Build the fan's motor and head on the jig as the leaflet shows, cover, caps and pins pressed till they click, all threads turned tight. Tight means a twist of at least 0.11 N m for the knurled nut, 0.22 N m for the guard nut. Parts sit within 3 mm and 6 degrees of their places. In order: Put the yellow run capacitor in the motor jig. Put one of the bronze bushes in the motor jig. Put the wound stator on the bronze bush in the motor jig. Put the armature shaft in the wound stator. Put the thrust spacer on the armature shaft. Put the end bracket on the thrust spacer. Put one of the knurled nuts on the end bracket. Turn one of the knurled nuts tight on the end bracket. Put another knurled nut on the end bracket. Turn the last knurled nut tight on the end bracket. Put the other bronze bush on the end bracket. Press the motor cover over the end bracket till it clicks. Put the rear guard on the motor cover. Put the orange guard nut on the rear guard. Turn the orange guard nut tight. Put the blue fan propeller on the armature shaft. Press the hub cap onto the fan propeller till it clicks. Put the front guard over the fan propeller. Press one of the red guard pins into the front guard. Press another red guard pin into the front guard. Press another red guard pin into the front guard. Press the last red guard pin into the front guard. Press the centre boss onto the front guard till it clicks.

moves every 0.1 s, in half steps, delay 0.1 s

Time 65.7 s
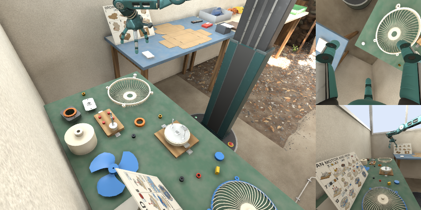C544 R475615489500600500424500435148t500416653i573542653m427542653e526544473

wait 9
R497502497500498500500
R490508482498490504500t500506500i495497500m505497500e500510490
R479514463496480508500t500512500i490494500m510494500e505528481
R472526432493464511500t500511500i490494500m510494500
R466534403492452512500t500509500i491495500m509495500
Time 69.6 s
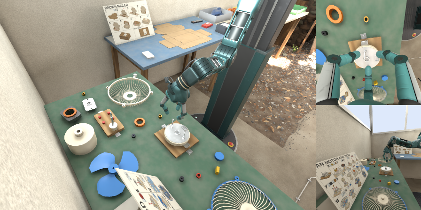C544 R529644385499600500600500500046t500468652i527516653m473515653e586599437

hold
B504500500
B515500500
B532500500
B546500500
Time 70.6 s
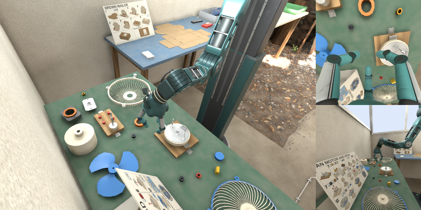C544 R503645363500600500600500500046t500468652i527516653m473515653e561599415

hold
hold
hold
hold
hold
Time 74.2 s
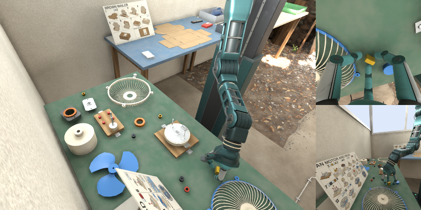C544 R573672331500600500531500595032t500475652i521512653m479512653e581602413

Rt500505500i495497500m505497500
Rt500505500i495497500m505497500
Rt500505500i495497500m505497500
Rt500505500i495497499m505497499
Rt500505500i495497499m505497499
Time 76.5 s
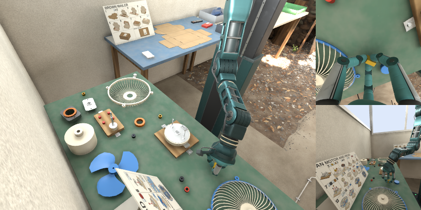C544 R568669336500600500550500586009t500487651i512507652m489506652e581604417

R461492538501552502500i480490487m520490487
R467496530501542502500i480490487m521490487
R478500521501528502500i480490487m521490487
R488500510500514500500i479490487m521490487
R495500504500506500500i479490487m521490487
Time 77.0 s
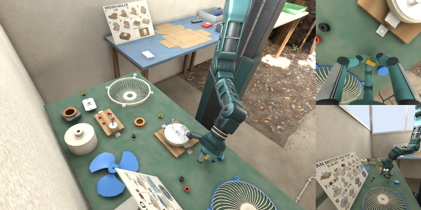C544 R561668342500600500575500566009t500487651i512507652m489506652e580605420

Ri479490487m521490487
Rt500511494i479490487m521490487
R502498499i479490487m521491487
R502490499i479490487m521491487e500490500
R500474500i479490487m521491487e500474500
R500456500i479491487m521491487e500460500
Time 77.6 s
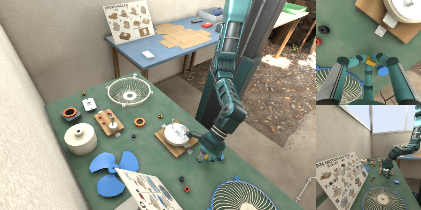C544 R561667343500600500576500565009t500487651i512507652m489506652e580603420

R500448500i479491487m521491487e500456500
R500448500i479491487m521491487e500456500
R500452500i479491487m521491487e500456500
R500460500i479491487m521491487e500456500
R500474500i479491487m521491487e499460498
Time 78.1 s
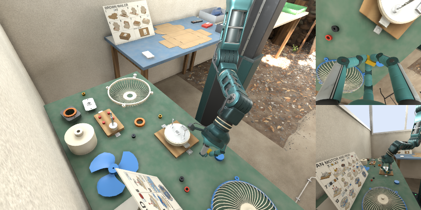C544 R561654342500600500576500566009t500487651i512507652m489506652e580591420

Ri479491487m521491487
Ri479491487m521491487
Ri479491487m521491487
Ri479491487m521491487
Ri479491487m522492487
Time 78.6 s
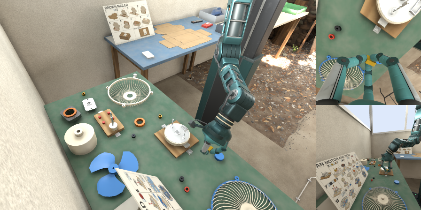C544 R561652342500600500576500566009t500487651i512507652m489506652e580589420

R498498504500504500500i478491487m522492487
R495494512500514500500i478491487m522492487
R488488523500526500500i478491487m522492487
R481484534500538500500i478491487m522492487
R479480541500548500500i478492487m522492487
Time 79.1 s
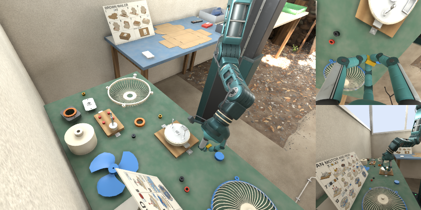C544 R559650347500600500585500552009t500487651i512507652m489506652e580589422

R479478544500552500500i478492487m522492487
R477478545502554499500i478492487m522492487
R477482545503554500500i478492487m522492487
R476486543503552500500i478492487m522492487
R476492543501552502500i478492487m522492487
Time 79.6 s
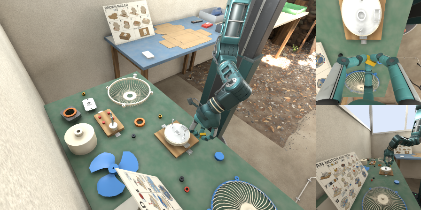C544 R552644359500600500600500502009t500487651i512507652m489506652e580590425

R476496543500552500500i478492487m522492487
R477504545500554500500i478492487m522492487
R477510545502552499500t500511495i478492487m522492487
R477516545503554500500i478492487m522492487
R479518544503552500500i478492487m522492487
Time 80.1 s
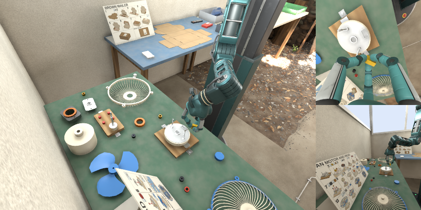C544 R547646369500600500592500460009t500487651i512507652m489506652e578590427

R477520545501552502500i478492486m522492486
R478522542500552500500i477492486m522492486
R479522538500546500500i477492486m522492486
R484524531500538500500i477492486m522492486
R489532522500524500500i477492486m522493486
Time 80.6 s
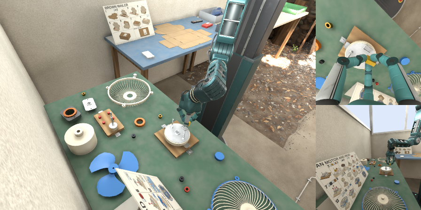C544 R541653380500600500565500424009t500487651i512507652m489506652e576591428

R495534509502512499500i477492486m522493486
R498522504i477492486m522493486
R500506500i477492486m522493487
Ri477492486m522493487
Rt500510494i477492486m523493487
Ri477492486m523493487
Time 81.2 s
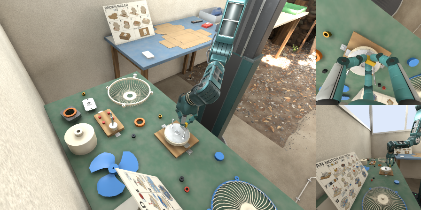C544 R541656381500600500563500422009t500487651i512507652m489506652e576590428

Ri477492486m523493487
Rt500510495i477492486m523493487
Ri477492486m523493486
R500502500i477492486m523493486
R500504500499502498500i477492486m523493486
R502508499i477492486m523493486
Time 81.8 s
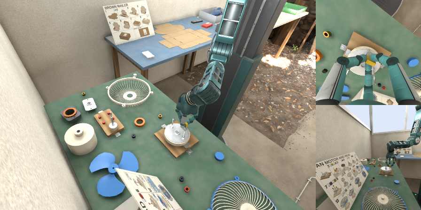C544 R541657381501600500563500422009t500487651i512507652m489506652e576590428

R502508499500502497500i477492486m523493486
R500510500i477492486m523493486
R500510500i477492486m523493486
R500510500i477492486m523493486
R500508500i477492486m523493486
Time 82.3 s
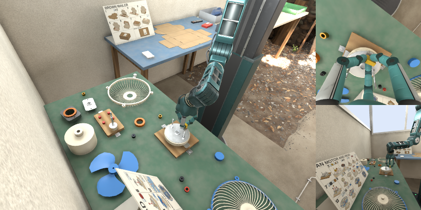C544 R541659381502600500562499421009t500487651i512507652m489506652e575590427

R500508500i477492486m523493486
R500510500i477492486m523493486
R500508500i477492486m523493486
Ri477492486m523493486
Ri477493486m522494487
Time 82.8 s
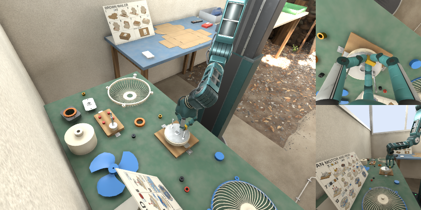C544 R541661381502600500562499421009t500487651i512507652m489506651e575590427

Ri477493486m522494487
Ri477493486m522494487
Rt500506497i486495492m514496493
Rt500501500i497499499m503499499
Rt500499500i501500500m499500500
Rt500498500i501501500m499501500
Ri501501500m498501500
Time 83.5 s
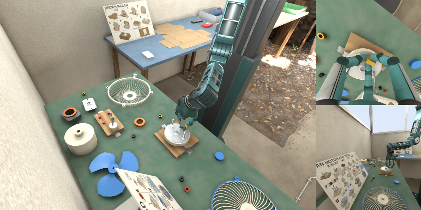C544 R541661381502600500562499421013t500485651i513508652m487507652e575590427

Rt500497500i502501500
Ri503502500m498501499
Ri504502501
hold
Rt500499500m497502500
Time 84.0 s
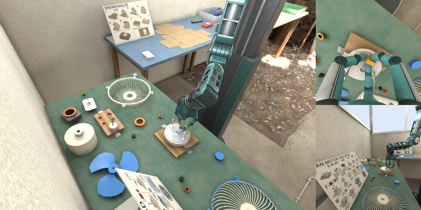C544 R541661381502600500562499421019t500483651i517510652m485509651e575590427

R498492501t500498501m497502501
R496468501500498500500t500497501
R484444503500494500500
R457426507500486500500
R426426512500478500500i501501500
R401436515500472500500
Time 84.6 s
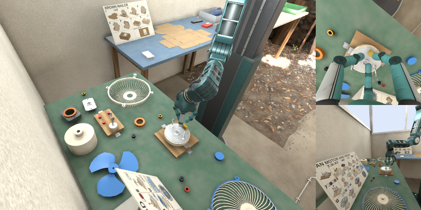C544 R533647382502600500569499428024t500480652i517510652m482510652e574590428

R386454519500468500500
R379474520501464502500
R377486521500462503500
R377492521500462503500
R377492521500462500500
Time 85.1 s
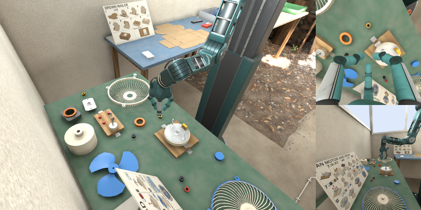C544 R505640387502600501586498449024t500480652i518510652m482510652e563588425

R378490519500462500500
R375488518500462503500
R378488519500464503500
R380488519498464501500
R382486518498464501500
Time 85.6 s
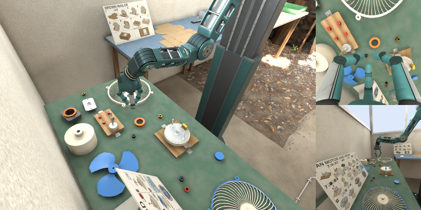C544 R474637392502600502598498480024t500480652i518510652m482510652e544580422

R393488516498468501500
R418490511498476501500
R448494507498484501500
R476498502
hold
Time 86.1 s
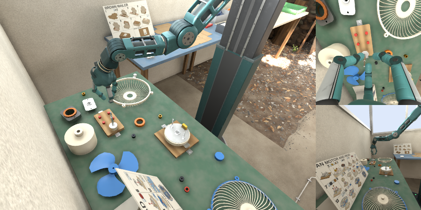C544 R452635396502600502600498502024t500480652i518510652m482510652e529569421

R502500499
hold
R500500500500498500500
hold
B504500494
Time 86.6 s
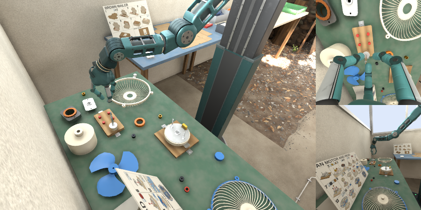C544 R452635395501600501600499503024t500480652i518510652m482510652e529569422

B513500481
R500500500 B524499464
R494504499500502500500 B535498448
B543498437
B548497431
